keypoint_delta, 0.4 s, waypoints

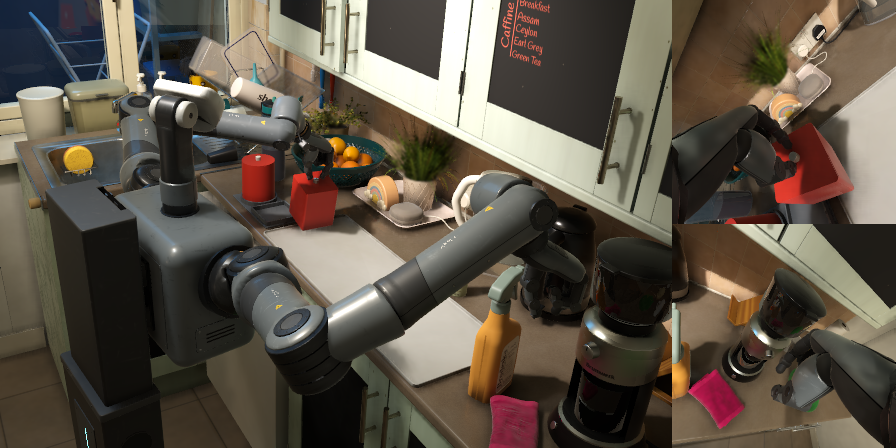R 353 611 937, 0 100 0, 100 0 4, 8, tips 17 29 123, 25 63 125, 6 44 75, -13 41 66. L -26 756 1791, -10 98 18, -82 2 -57, 8, tips 17 -29 123, 25 -64 125, 6 -44 75, -13 -40 66. Base. Camera 1826, 2 45 89, 100 -4 0

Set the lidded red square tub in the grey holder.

R500500500504500500495500500t500500500i500500500m500501500r500500499 L498512502497500497505500502t500500500i500500500m500500500r500500500 B500500500
